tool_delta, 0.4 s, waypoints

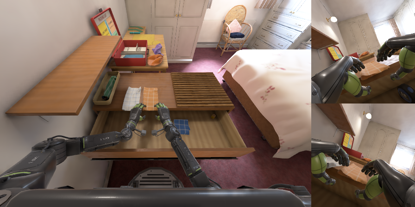R 4 603 432, -39 65 65, -1 -71 70, 57, tips 15 11 124, 21 83 125, 4 83 125, -13 83 122, -28 85 109. L -80 605 432, 38 65 66, 1 71 -71, 57, tips 15 -11 124, 22 -83 125, 4 -83 125, -13 -84 122, -28 -86 109. Base. Head 0 50. Camera 1308, 0 77 64, 100 0 0

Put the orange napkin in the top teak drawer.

R485533532496500499502t500500500i500500500m500501500r500500500l500501500 L489467534504501502502t500500500i499499500m500500500r500499500 E499500
